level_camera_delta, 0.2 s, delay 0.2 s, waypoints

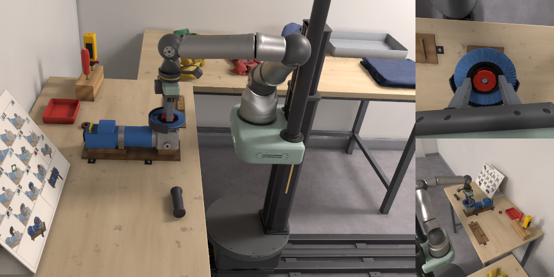R -71 696 1182, -1 100 0, 22 0 -98, 47. Camera 847, 5 55 83, 100 -8 0

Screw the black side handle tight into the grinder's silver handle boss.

R500483500500500500499
